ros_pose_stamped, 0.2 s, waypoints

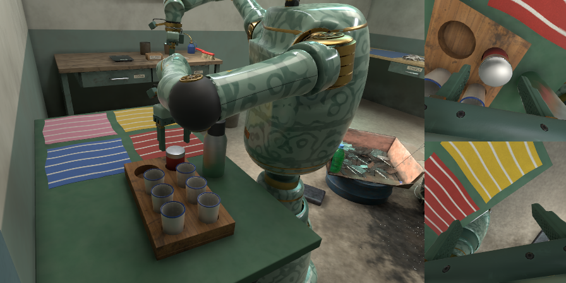R 405 -389 1062, 5 0 -100, 0 -100 0, 110. L 389 79 921, 0 0 -100, -82 -58 0, 76. Base. Camera 383 805 1297, -13 -88 -45, -99 11 6
right_pose: {position: {x: 0.4054, y: -0.3885, z: 1.0619}, orientation: {x: -1.000, y: 0.000, z: -0.025, w: 0.002}}
right_gripper: {position: 0.1100}
left_pose: {position: {x: 0.3893, y: 0.0790, z: 0.9212}, orientation: {x: 0.888, y: -0.460, z: -0.002, w: 0.002}}
left_gripper: {position: 0.0760}
base: {forward: 0.0000, left: 0.0000, turn_left: 0.000}

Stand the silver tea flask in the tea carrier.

right_pose: {position: {x: 0.4053, y: -0.3891, z: 1.0620}, orientation: {x: -1.000, y: 0.000, z: -0.025, w: 0.002}}
left_pose: {position: {x: 0.3879, y: 0.0787, z: 0.9672}, orientation: {x: 0.888, y: -0.461, z: -0.002, w: 0.005}}
base: {forward: 0.0002, left: 0.0000, turn_left: 0.000}
